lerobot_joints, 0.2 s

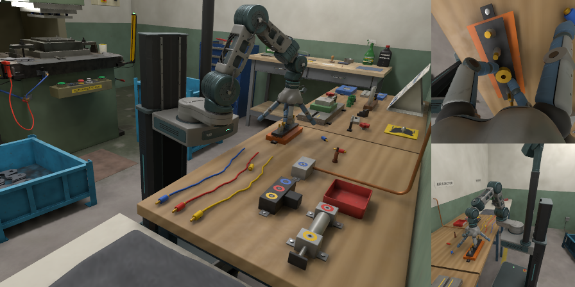R joints 6 -82 17 114 0 50 123, 313 322 61, 0 0 -100, 68 -74 0, 32, tips 0 -25 156, 118 0 144, 0 26 157, -118 0 144. Torso joints 577. Base. Camera 1023 -812 492, -66 65 -39, 68 73 5
{"j1.pos": 6.1, "j2.pos": -81.6, "j3.pos": 16.5, "j4.pos": 113.6, "j5.pos": 0.1, "j6.pos": 49.9, "j7.pos": 122.8, "grip.pos": 20, "thumb_x.pos": 0.0, "thumb_y.pos": -24.8, "thumb_z.pos": 156.5, "index_x.pos": 117.7, "index_y.pos": 0.0, "index_z.pos": 143.8, "middle_x.pos": 0.0, "middle_y.pos": 26.3, "middle_z.pos": 156.7, "ring_x.pos": -117.6, "ring_y.pos": 0.0, "ring_z.pos": 143.8, "t1.pos": 576.7, "forward.pos": 0.0, "left.pos": 0.0, "turn_left.pos": 0.0}

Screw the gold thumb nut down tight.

{"j1.pos": 7.1, "j2.pos": -82.7, "j3.pos": 16.9, "j4.pos": 112.7, "j5.pos": 0.1, "j6.pos": 50.4, "j7.pos": 104.8, "grip.pos": 32, "thumb_x.pos": 0.0, "thumb_y.pos": -35.4, "thumb_z.pos": 156.6, "index_x.pos": 122.1, "index_y.pos": 0.0, "index_z.pos": 140.3, "middle_x.pos": 0.0, "middle_y.pos": 36.7, "middle_z.pos": 156.8, "ring_x.pos": -122.1, "ring_y.pos": 0.0, "ring_z.pos": 140.4, "t1.pos": 574.9, "forward.pos": -0.1, "left.pos": 0.0, "turn_left.pos": 0.0}
